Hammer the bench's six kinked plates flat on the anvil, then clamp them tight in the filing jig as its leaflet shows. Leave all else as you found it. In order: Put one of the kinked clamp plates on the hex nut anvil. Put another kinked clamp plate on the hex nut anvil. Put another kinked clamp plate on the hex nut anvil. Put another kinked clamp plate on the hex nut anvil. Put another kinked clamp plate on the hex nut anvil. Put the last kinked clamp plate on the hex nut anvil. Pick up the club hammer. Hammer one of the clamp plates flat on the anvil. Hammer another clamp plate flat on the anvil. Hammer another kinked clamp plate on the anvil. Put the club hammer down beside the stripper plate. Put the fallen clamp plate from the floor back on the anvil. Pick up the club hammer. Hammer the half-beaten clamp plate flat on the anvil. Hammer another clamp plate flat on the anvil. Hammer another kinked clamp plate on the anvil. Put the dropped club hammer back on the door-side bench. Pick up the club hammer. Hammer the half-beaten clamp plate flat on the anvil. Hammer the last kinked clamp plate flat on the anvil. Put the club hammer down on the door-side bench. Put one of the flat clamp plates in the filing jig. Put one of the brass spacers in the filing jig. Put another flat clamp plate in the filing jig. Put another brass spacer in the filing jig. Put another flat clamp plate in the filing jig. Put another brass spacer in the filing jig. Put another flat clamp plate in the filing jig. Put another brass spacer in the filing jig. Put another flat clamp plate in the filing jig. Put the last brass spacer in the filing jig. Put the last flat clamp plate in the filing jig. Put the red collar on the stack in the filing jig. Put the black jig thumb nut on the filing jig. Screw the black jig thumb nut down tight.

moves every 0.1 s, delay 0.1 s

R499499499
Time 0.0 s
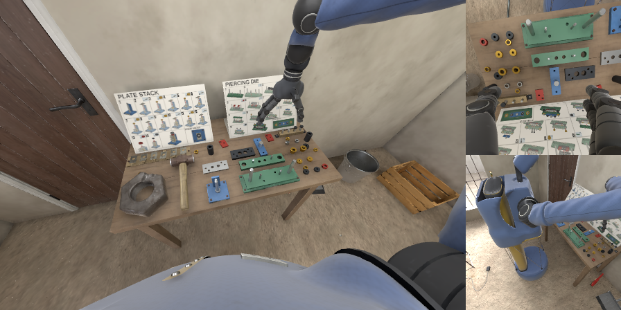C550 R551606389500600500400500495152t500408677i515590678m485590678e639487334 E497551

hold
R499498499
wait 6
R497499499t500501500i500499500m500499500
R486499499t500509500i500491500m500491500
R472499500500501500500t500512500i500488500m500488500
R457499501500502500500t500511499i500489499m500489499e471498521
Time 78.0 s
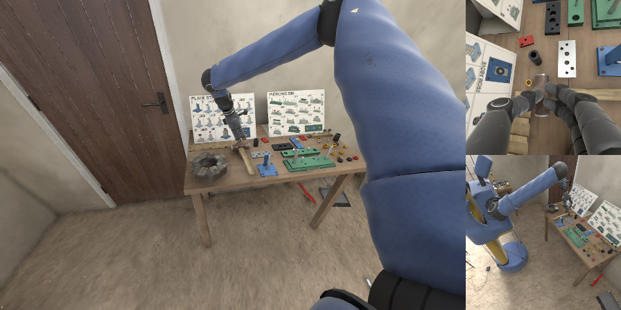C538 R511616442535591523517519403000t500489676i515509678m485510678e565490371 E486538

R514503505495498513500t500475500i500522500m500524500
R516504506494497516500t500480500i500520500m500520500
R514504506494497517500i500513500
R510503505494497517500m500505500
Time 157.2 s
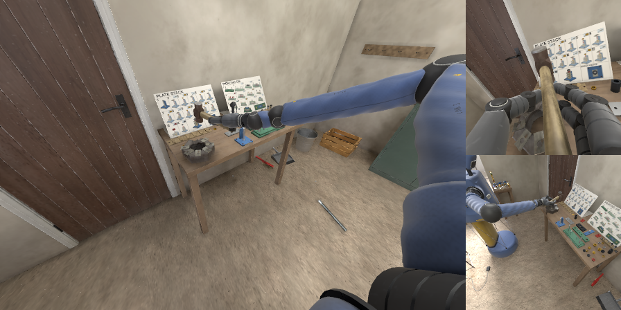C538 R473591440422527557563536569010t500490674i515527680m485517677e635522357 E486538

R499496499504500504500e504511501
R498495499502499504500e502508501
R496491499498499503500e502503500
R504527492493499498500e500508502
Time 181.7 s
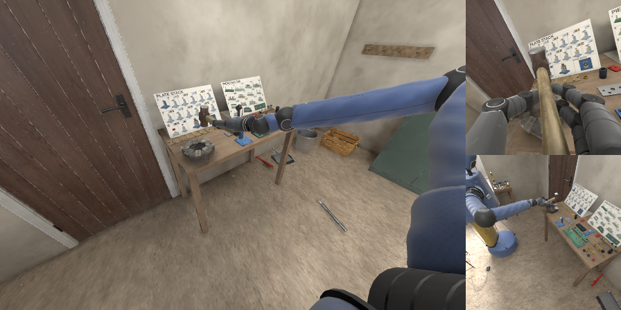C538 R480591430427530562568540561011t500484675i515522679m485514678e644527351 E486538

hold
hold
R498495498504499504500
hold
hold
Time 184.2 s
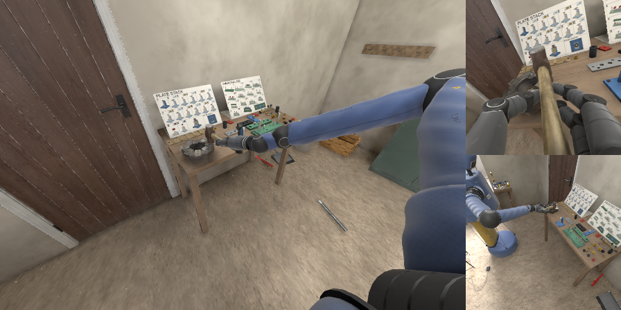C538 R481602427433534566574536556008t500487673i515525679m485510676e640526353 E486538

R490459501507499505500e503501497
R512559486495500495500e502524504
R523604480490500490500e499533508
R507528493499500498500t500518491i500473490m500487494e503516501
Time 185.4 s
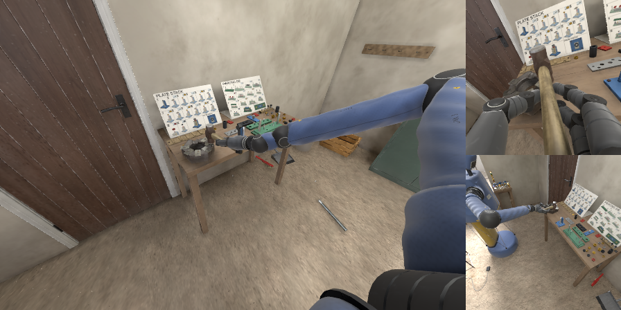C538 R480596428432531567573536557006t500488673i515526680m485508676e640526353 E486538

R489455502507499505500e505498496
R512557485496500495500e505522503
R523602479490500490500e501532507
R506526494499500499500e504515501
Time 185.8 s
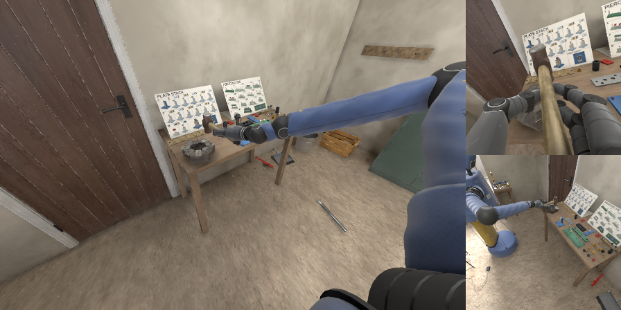C538 R485618423435543563576534555005t500488673i515526679m485506675e640529355 E486538

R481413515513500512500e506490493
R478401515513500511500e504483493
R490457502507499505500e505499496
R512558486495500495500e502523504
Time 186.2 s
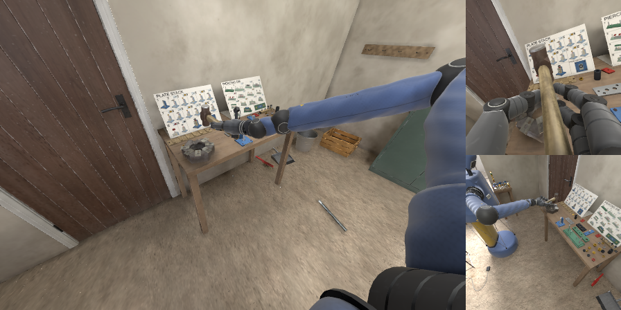C538 R480592428432530567573536558005t500488673i515526680m485507676e641524354 E486538

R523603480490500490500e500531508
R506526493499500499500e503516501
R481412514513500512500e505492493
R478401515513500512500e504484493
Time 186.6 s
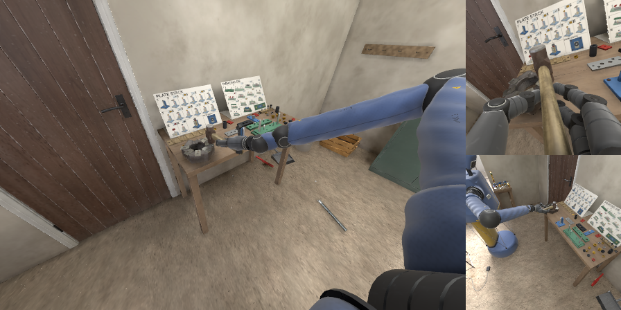C538 R482603426433535566574536556005t500489673i515527680m485507676e640527353 E486538

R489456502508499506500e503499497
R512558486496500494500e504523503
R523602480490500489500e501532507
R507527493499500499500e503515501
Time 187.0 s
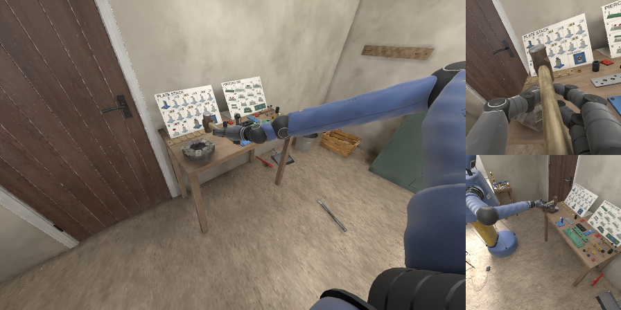C538 R485615424435542564576534555005t500489673i515526680m485506675e640529355 E486538

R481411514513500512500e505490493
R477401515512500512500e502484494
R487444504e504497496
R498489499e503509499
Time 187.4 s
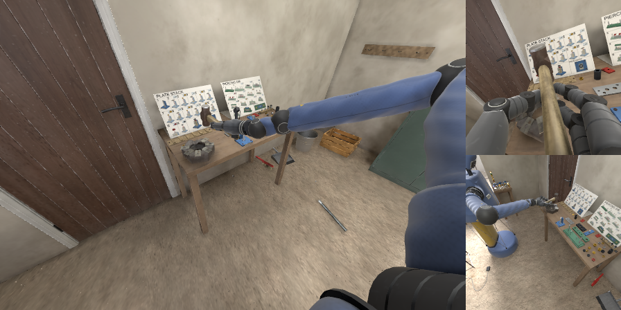C538 R480591429432530567573536558005t500489673i515527680m485506675e641523354 E486538

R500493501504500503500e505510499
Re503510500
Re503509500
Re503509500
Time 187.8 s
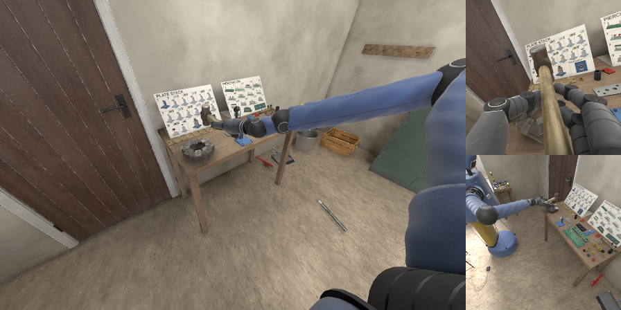C538 R479591429432529567573536558005t500489673i515527680m485506675e640523353 E486538

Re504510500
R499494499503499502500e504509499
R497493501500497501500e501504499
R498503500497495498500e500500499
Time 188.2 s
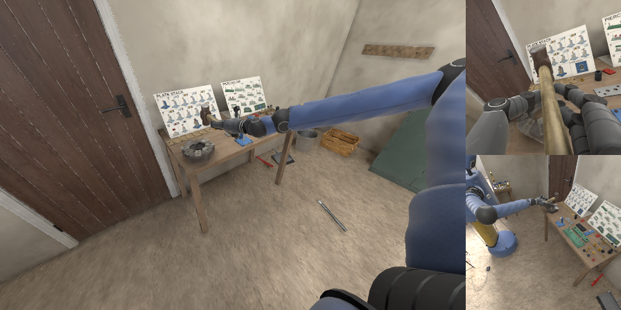C538 R479590429431531566572537559005t500489673i515527680m485506675e640522353 E486538

R510560488491496491500
R521604478488498487500
R507531492498499498500e501514502
R483415515512500512500e506485491
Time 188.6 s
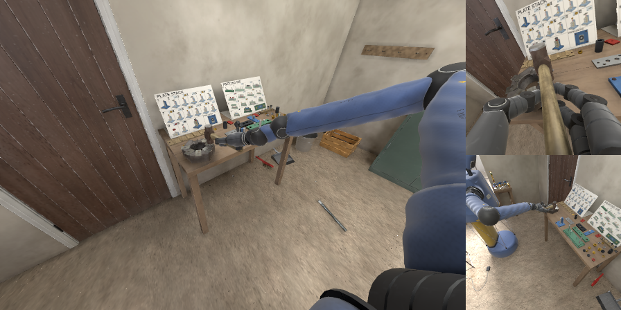C538 R482609426432544559573537558005t500489672i515527680m485507675e639527354 E486538

R480404515512500511500e503483492
R491459502507500505500e503500497
R513561486496500494500e502523505
R524605480491500490500e497532510
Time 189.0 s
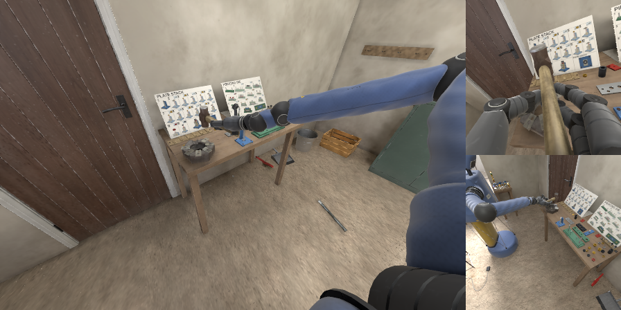C538 R480599428431540560572536559005t500489672i515527680m485506675e640522354 E486538

R508530493499500499500e501516502
R481413514512500512500e508491491
R478403513511500511500e504485492
R490459501507499505500e502500497
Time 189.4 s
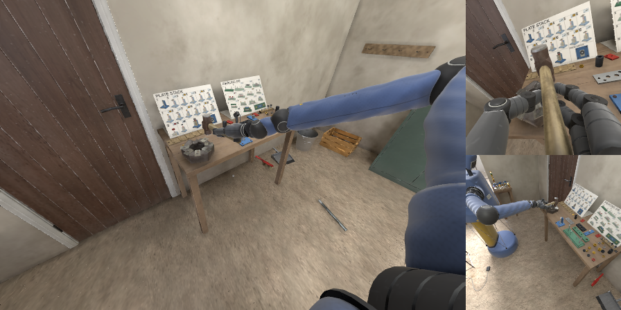C538 R478591429430535562571537560004t500489672i515527680m485505675e639520352 E486538

R513559486496500495500e501524505
R524604481490500490500e497532510
R507528494498500499500e502516502
R482414514512500512500e507490491
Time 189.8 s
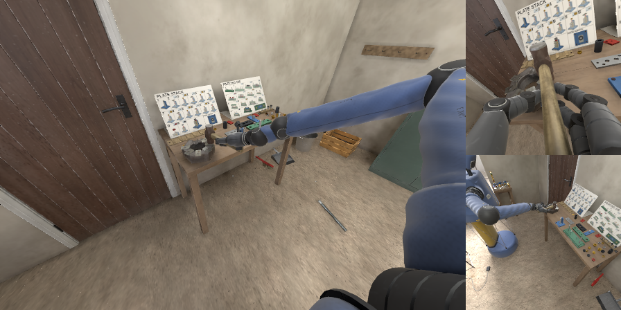C538 R482609426432543559573537557004t500490672i515528680m485506675e639526354 E486538

R478402513512499511500e503484492
R488448502e505498495
R498492498504500503500e503511500
Re504511500
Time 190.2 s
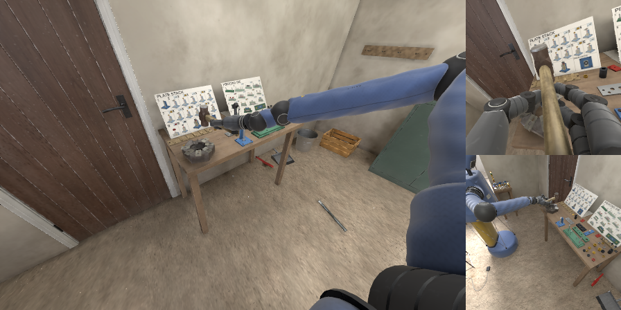C538 R478590430430535562571537560004t500490672i515528680m485505675e640520353 E486538

Re503509500
Re505509499
Re503511500
R499494498e503511500
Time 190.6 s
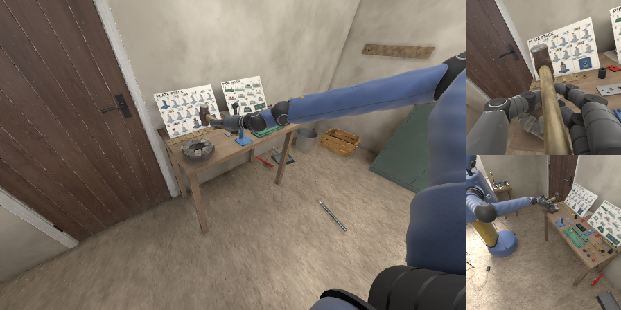C538 R478590430430535562571537560004t500490672i515528680m485505675e640520352 E486538

R499495501503500502500e501509501
R498498515503501501500e497508505
R496501531503502501500e486508512
R495505548503505500500e478506518
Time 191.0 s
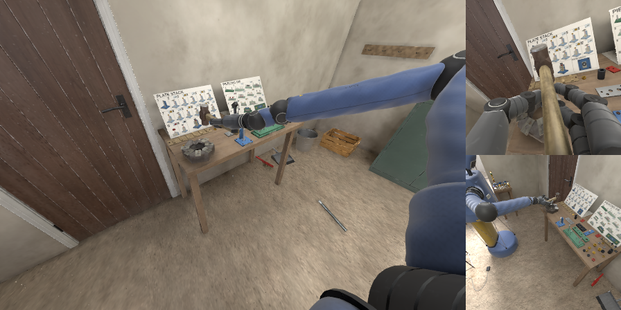C538 R477591439431536563573536558004t500490672i515528680m485505675e636519355 E486538

R494507556503507498500e471505522
R494508558503509498500e468506523
R495512556503508498500e466509523
R496524546504506499500e471518522
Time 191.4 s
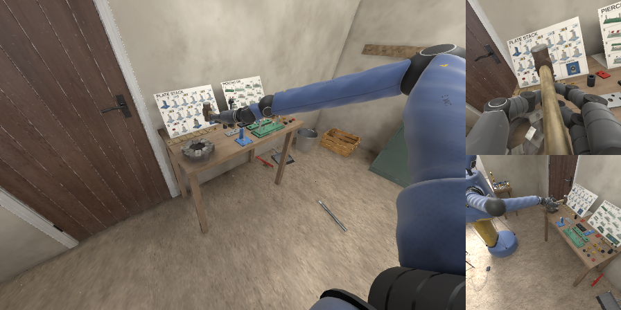C538 R476597461440540569580533551004t500490672i515528680m485505675e623518363 E486538

R498539532504504500500e478529520
R499549515e485537517
R500551504e491539513
R500544497e494536510
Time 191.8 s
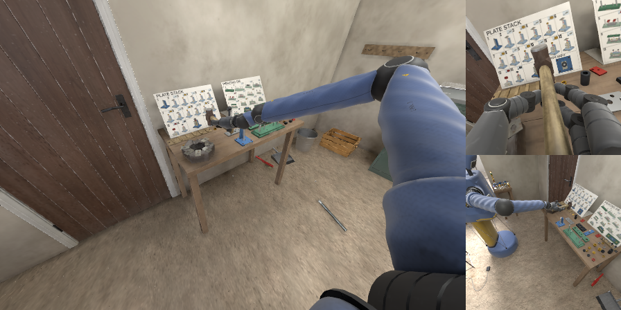C538 R475619470443541571582531548004t500490672i515528680m485505675e615528370 E486538

R501534497e495532508
R500523498e496525506
R500516497e498520504
R499506497e498515503
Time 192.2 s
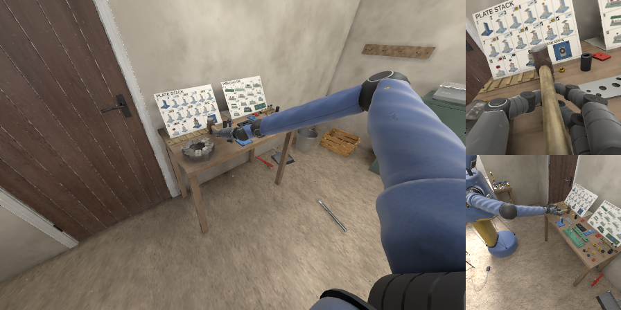C538 R476630470443541571582531548004t500490672i515528680m485505675e613535372 E486538

Re501511501
Re500508501
Re500508501
Re500507501
